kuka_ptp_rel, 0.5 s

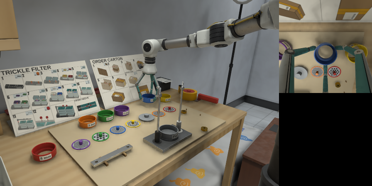R joints 65 43 -69 43 -105 79 -45, 651 -423 882, 0 0 -100, -73 -69 0, 78, tips 0 -45 199, 39 23 199, -40 23 200. Torso joints 484. Base. Camera 117 557 1301, 49 -80 -33, -85 -53 2

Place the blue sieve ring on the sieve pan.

PTP_REL {A1 -3.23, A2 6.08, A3 -1.45, A4 27.20, A5 -1.35, A6 2.42, A7 21.12}
GRIP(63.0)
SET_thumb({thumb_x 0.0, thumb_y -0.5, thumb_z 0.3})
SET_index({index_x 2.6, index_y 1.6, index_z 0.0})
SET_middle({middle_x -1.7, middle_y 0.9, middle_z 0.8})
